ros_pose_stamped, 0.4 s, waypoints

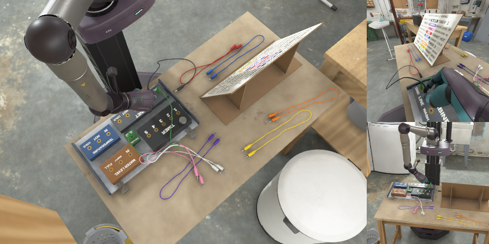R 289 -19 84, -43 40 -81, 69 72 -1, 1, tips 13 36 125, 16 58 127, 7 44 67, -10 42 60, -22 40 55. Base. Camera 845 -233 1149, -33 21 -92, 63 77 -5
pose: {position: {x: 0.2894, y: -0.0188, z: 0.0838}, orientation: {x: -0.354, y: -0.883, z: -0.111, w: 0.287}}
gripper: {position: 0.0005}
thumb: {thumb_x: 0.0135, thumb_y: 0.0356, thumb_z: 0.1247}
index: {index_x: 0.0156, index_y: 0.0578, index_z: 0.1268}
middle: {middle_x: 0.0066, middle_y: 0.0445, middle_z: 0.0672}
ring: {ring_x: -0.0097, ring_y: 0.0416, ring_z: 0.0599}
little: {little_x: -0.0216, little_y: 0.0399, little_z: 0.0545}
base: {forward: 0.0000, left: 0.0000, turn_left: 0.000}

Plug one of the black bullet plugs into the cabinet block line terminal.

pose: {position: {x: 0.2893, y: -0.0191, z: 0.0703}, orientation: {x: -0.355, y: -0.883, z: -0.110, w: 0.285}}
gripper: {position: 0.0000}
thumb: {thumb_x: 0.0145, thumb_y: 0.0434, thumb_z: 0.1226}
index: {index_x: 0.0167, index_y: 0.0500, index_z: 0.1247}
middle: {middle_x: 0.0066, middle_y: 0.0444, middle_z: 0.0673}
ring: {ring_x: -0.0098, ring_y: 0.0416, ring_z: 0.0599}
little: {little_x: -0.0209, little_y: 0.0403, little_z: 0.0538}
base: {forward: 0.0007, left: 0.0001, turn_left: 0.000}
